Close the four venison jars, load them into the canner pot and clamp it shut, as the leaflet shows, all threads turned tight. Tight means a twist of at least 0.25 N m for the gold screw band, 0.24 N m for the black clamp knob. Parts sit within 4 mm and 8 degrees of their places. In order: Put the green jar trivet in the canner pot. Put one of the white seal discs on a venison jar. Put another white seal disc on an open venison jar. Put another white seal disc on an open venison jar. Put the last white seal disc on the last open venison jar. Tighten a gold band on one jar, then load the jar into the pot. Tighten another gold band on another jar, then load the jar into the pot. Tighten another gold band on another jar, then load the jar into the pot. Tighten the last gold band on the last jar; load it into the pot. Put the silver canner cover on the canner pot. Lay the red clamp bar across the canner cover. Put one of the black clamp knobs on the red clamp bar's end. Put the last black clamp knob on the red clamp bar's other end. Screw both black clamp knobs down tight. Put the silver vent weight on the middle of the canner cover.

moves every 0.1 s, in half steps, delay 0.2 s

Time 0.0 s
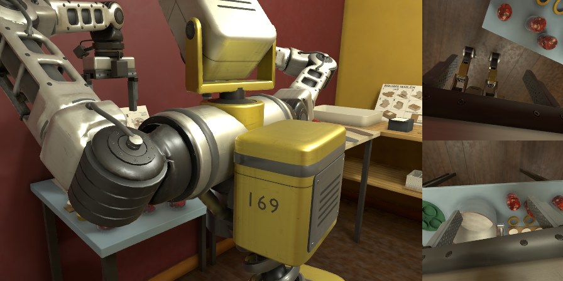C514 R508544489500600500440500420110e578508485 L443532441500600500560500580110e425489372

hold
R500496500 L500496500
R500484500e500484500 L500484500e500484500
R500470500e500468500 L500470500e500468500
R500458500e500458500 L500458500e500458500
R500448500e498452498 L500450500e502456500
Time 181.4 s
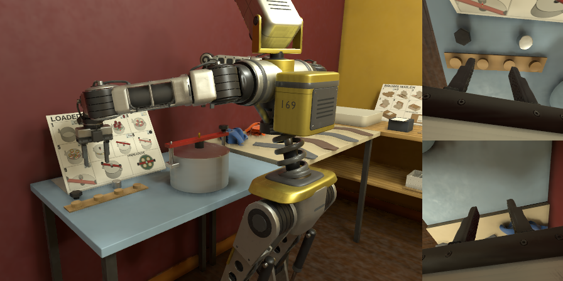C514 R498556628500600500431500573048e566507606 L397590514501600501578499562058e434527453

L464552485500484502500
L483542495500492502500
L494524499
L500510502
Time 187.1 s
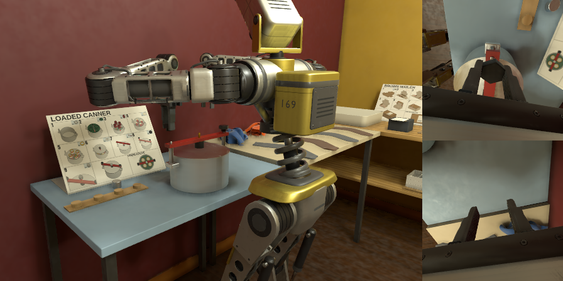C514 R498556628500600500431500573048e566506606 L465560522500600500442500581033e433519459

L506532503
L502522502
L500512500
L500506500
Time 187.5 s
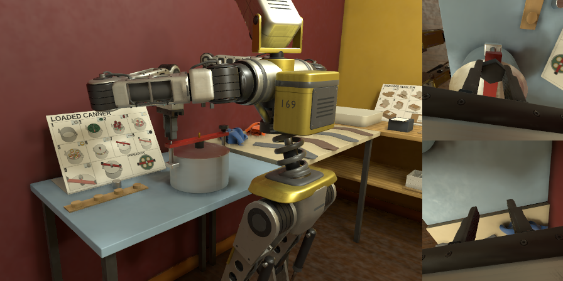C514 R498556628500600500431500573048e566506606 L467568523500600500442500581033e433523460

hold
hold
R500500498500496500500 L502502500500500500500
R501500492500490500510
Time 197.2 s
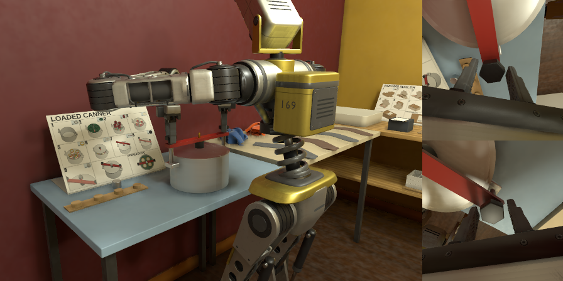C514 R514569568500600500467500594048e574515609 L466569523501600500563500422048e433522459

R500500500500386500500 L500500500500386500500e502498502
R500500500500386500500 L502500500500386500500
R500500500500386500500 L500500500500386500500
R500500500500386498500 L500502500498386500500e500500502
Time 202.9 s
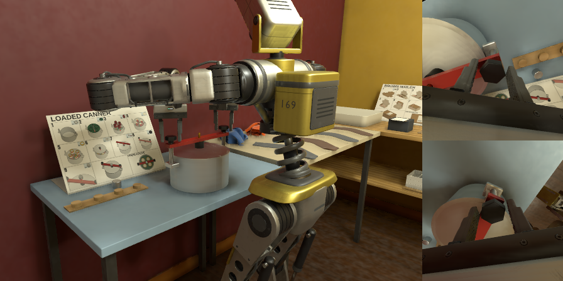C514 R514569568500600500600500505048e574514609 L467570523500600500408500461048e433521459

R502502500500386500500 L502500500500386500500
R500500500500386500500e498496498 L500500500500386500500
R500500500500386500500 L500500500500386500500e500498500
R500500500500386500500 L500500498498386500500
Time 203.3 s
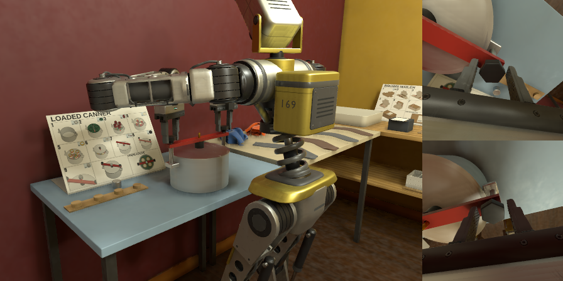C514 R514570568500600499560501580048e574515609 L466569523500600500471500404048e433522459

R500500500500386500500 L500500500498386500500
R500500500500386500500 L500500500500386500500
R500500500500386500500 L500500500500386500500e500498500
R500500500500386500500 L500500500500386500500
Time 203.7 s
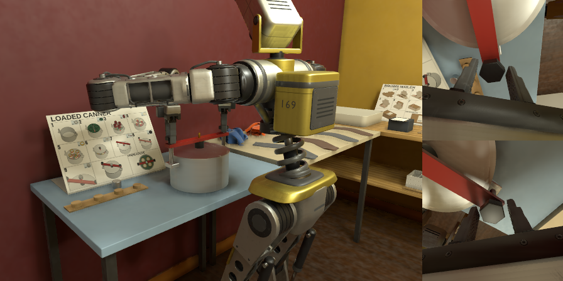C514 R514570568500600499467501594048e574515609 L466569523500600500563500422048e433522459

R500500500500386500500e500498500 L500500500500386500500
R500500500500386500500 L502500500500386500500
R500500500500386500500 L502500500500386500500
R500500500500386500500 L500500500500386500500
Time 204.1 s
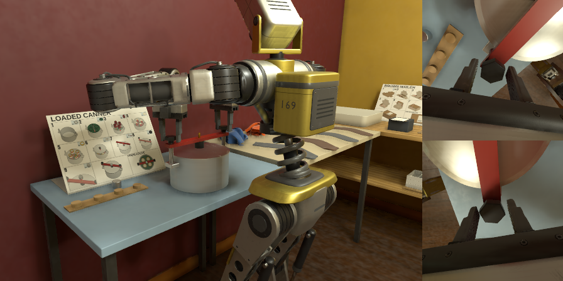C514 R514569568500600500411500545048e574515609 L466569523500600500599500488048e433522459

R500500500500386500500 L500500500500386500500
R500500500500386500500e500496500 L500500500500386500500e498496498
R500500500500386500500 L500500500500386500500
R500500500500386500500 L500500500500386500500
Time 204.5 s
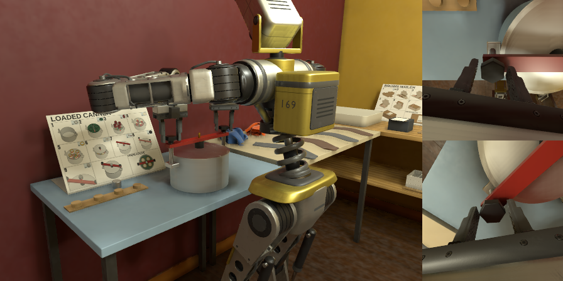C514 R514570568500600500408500461048e574515609 L467569523500600500573500568048e433523459

R500500500500386498500 L500502500500386498500
R500500500500394498460 L500500502500394500460
R498500500500434500460 L498500502500434500460
R500500500500476500460 L500500500500478500464
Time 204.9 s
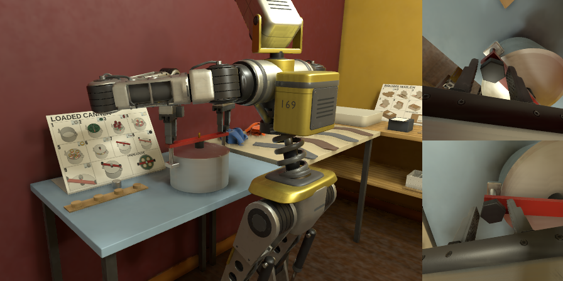C514 R514569568500600500470500405048e574516609 L467570523500600500496500600048e433523460

R500500500500496500490
R500500500500510500490 L500500500500508500500
R500500500500550500490 L500500500500548500500e498492498
R500500500500592500500e500494500 L500500500500592500500
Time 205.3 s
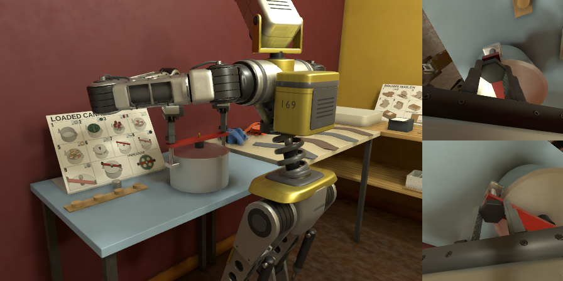C514 R514569568500600500489500401036e574516609 L467569523500600500477500597033e434524460

R500500500500610500500 L500500500500610500500
R500500500500614500500 L500500500500614500500
R500500500500614500500 L500500500500614500500
R500500500500614500500 L500500500500614500500
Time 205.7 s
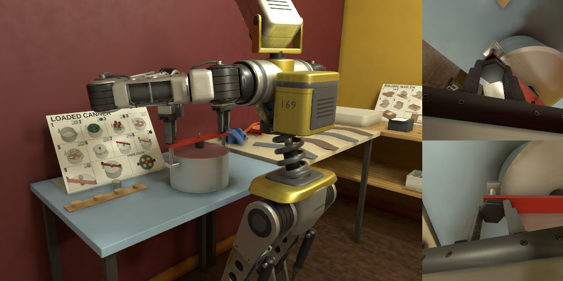C514 R514570568501600500428500430036e574515609 L467570523500600500543500590033e433523459

R500500500502614500500e498496500 L500500500500614500500
R500500500502614500500 L500500500500616500500
R500500500500614500500 L500500500500616500500
R500500500500614502500e502496500 L500500500500614500500e498494498
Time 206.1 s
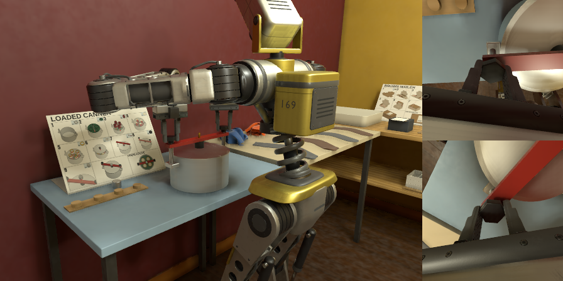C514 R514570568501600500400501510036e574515609 L466570523500600500597500525033e433523459

R500500500500614502500 L500500500500614500500
R500500500500614500500 L500500500500614500500
R500500500502614500500 L500500500500614500500
R500500500502616500500 L500500500500614500500
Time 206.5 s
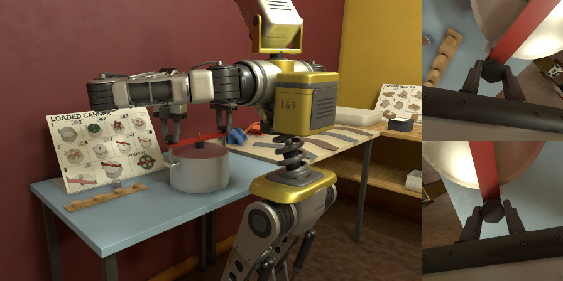C514 R514570568500600499443501582036e574515609 L466570523500600500581500441033e433522459

R500500500500616500500e500494500 L500500498500614500500e500492500
R498500500500614500500 L500500498500614500500
R498500500502614500500 L500500498500614500500
R500500502502614500500 L500500500500614500500
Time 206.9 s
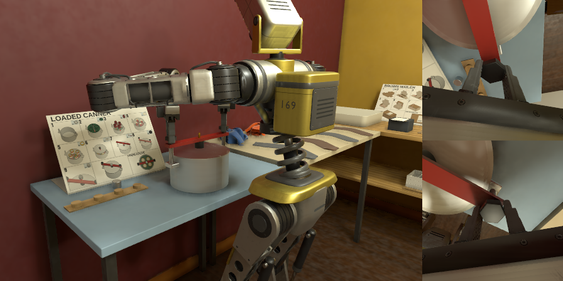C514 R514570568500600499527501596036e574515609 L466570523500600500507500400033e433521459

R500500502500614500500 L500500500500616500500
R500500502500614500500 L500500500500616500500
R500500502500614500500e498494500 L500500498500614500500e499494496
R500500502500614500500 L500500498500614500500
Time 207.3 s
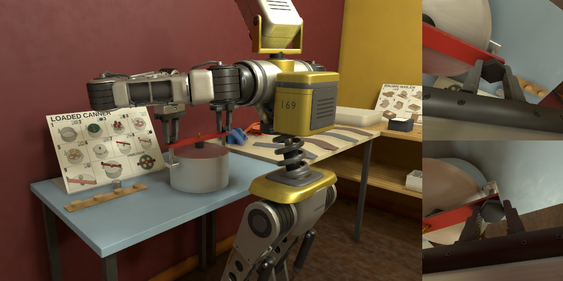C514 R514570568500600499591501541036e574515609 L466570523500600500428500431033e433522460

R500500502500616500500 L500500498500614500500
R500500502500608500500 L500500500500606500500
R500500502500566500500 L500500500500566500500
L500500500500522500500
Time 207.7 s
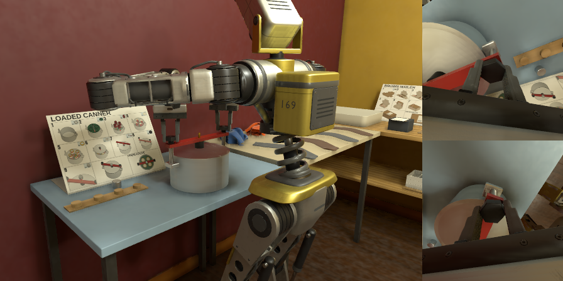C514 R514570568500600500590500457036e574515609 L466570523500600500400500509033e433522460

R500500500500504500500
hold
hold
R500500500500498500512 L500500500500500500515
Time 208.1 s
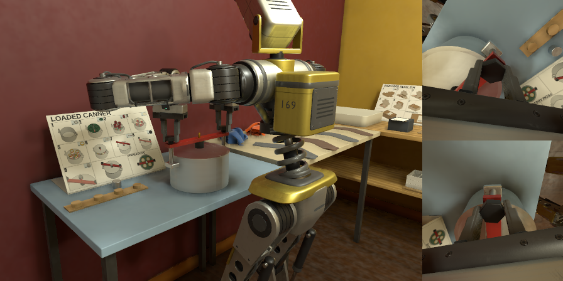C514 R514570568500600500580500440036e574515609 L467570523500600500404500528033e433522460

hold
hold
hold
R500500500500492500500 L500500500500492500500
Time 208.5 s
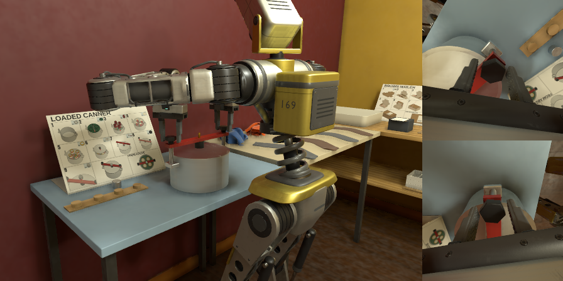C514 R514570568499600500581500441048e574515609 L467570523500600500404500528048e433522460

R500500500500452500500 L500500500500452500500
R500500500500410498500 L500500500500408500500e500496500
R500500500500390498500 L500500500500390500500
R500502500500386500500 L498500500500386500500
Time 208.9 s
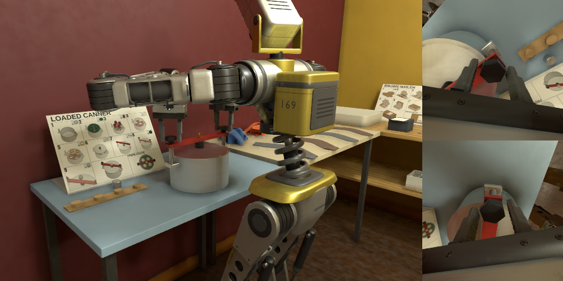C514 R514570568500600500596500473048e574515609 L467570523500600500400500492048e433521460

R500500500500386502500e502496498 L500500498500386500500
R500500500500386500500 L500500500500386500500
R500500500500386500500 L500500500500386500500e500498500
R500500500500386500500 L500500500500386500500
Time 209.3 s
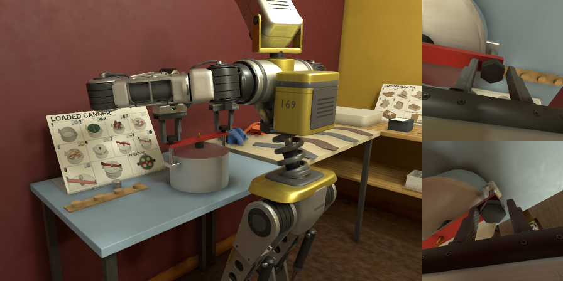C514 R514570568500600500583500556048e574514609 L466570523500600500441500419048e433522459

R502500500500386500500 L500500500500386500500
R500500500500386500500 L500500498500386500500
R500500500500386500500 L500500500498386500500e498496500
R500500500500386500500 L500500500498386500500
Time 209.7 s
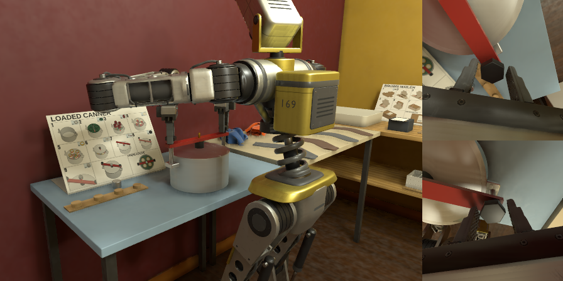C514 R514570568500600500510500599048e574515609 L466570523500600500525500403048e433522459

R500500500500386500500e502494500 L502500500500386500500
R500500500500386500500 L502500500500386500500
R500500500500386500500 L500500500500386500500
R500500502500386500500 L500500500500386500500
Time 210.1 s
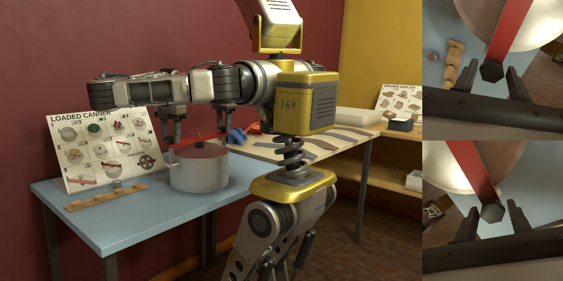C514 R514570568500600500423500564048e574515609 L467570523500600500594500467048e433522459

R500500500500386500500 L500500500500386500500
R500500500500386500500 L500500500500386500500e500498500
R498500500500386500500 L500500500500386500500
R500500500500386500500 L500500500500386500500
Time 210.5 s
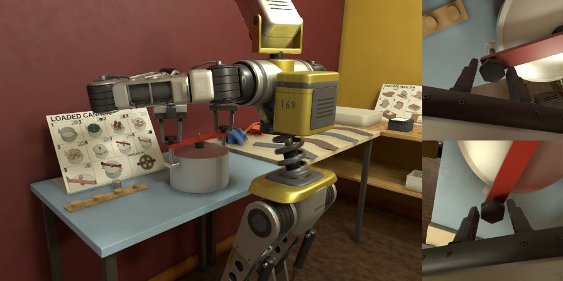C514 R514570568500600500400500493048e574515609 L467570523500600500591500541048e433523459

R500500500500386498500 L500500500500386500500
R500500500500386498500e498494500 L500500500500386500500e500500500
R500500500500386500500 L500500500500386500500
R500500500500394500460 L500500500500394500460
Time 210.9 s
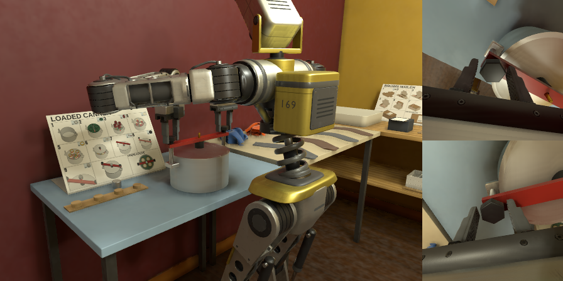C514 R514570568500600500442500419048e574515609 L467570523500600500527500596048e433523459

R500500500500434500460 L500500502500434500460
R500500500500476500462 L500500500500478500463
hold
R500500500500508500500 L500500500500508500500
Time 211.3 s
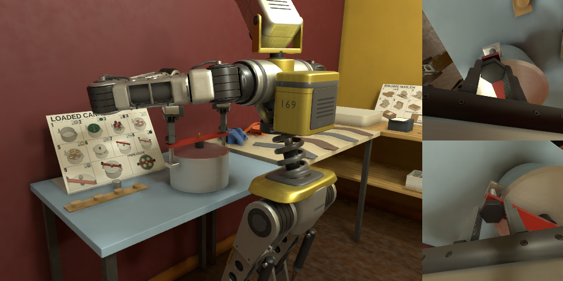C514 R514570568500600500489500401037e574516609 L467570523500600500477500597034e434524460

R500500500500550500500 L500500500500548500500
R500500500500592500500 L500500500500592500500e498492498
R500500500500610500500 L500500500500612500500
R500500500500614500500e500494500 L500500500500614500500
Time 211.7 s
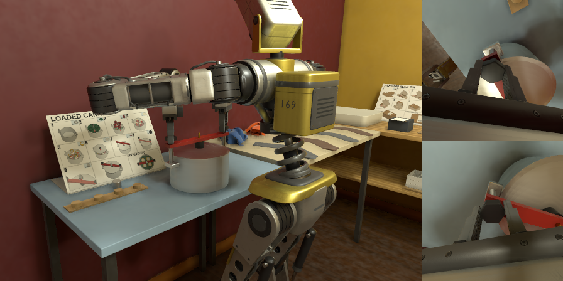C514 R514570568500600500455500411037e574516609 L467570523500600500513500599034e433523460

R500500500500614500500 L500500500500614500500
R500500500500614500500 L500500500500614500500
R500500500500614500500 L500500500500614500500
R500500500500614500500 L500500500500614500500
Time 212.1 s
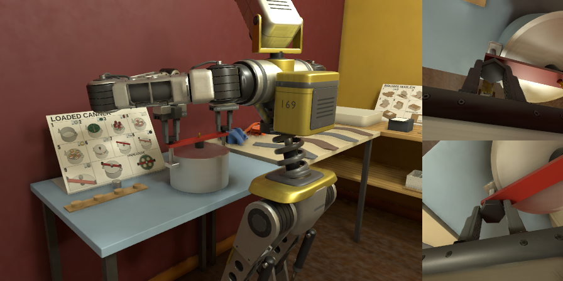C514 R514570568500600500403500477037e574515609 L467570523500600500584500554033e433523459

R500500500500616500500e500494502 L500500500500614500500e498494498
R500500500500616500500 L500500500500614500500
R500500500500614500500 L500500500500614500500
R500500500500614500500 L500500500500614500500
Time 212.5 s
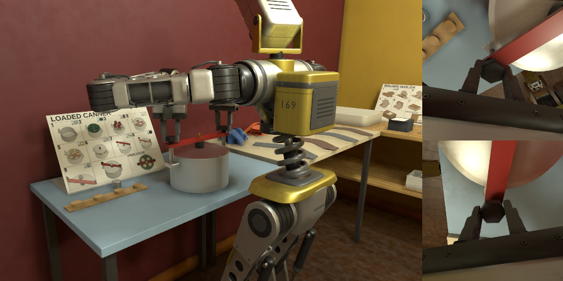C514 R514570568500600500420500560037e574515609 L466570523500600500596500471033e433522459

R500500500500614500500 L500500500500616500500
R500500500500614500500 L500500500500616500500e498494498
R500500500500614500500e500494500 L500500500500614500500
R498500500500614500500 L500500500500614500500
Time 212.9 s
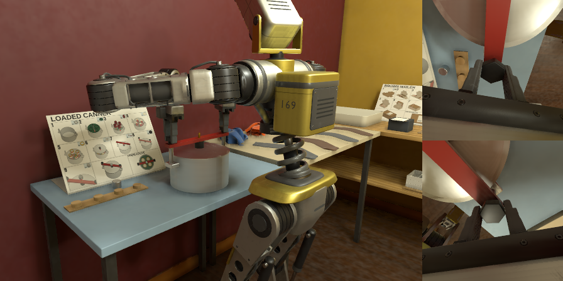C514 R514570568500600500495500600037e574516609 L466570523500600500539500408033e433522459

R498500500500614500500 L500500500500614500500
R498500500500614500500 L500500500500614500500
R500500502500614500500 L500500500500614500500
R500500502502616500500e500494500 L500500500500614500500
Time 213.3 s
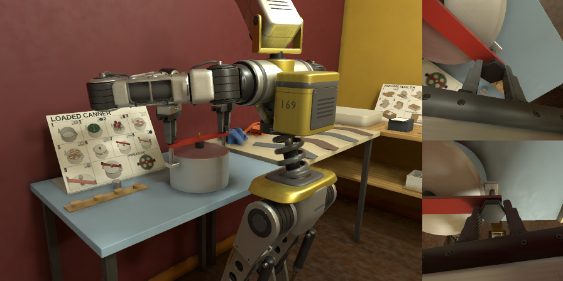C514 R514570568500600499573500569037e574515609 L466570523500600500454500411033e433522459

R500500502502616500500 L500500500500614500500
R500500502500614500500 L500500500500614500500e500496500
R500500502500614500500 L500500500500614500500
R500500502502606500500 L500500500500606500500
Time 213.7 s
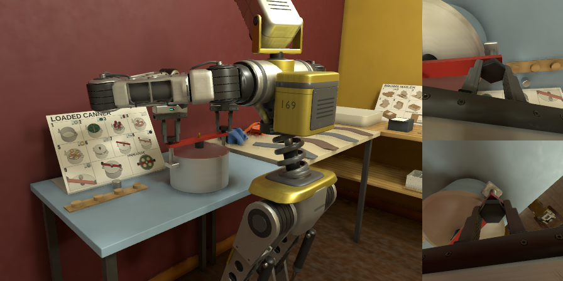C514 R514570568500600499599500488037e574515609 L466570523500600500403500477033e433522460

R500500502502566500500 L500500500500566500500
L500500500500524500500
R500500502500504500500
hold
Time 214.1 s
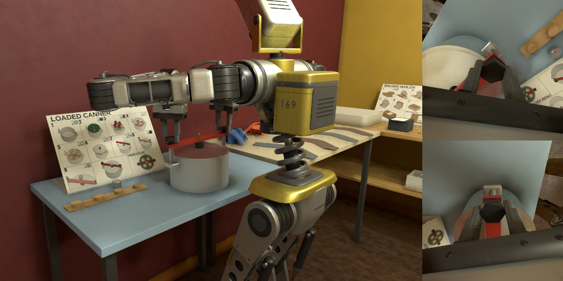C514 R514570568500600500581500441037e574515609 L467570523500600500404500528033e433522460

R500500500502500500511 L500500500500500500514
hold
hold
hold
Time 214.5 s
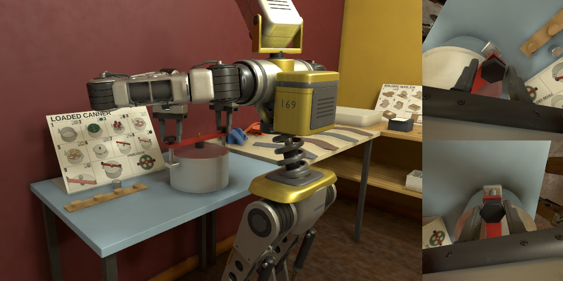C514 R514570568500600500580500440037e574515609 L467570523500600500404500529047e433522460

hold
hold
R500500500500492500500 L500500500500492500500
R500500500500450500500 L500500500500452500500e498492498
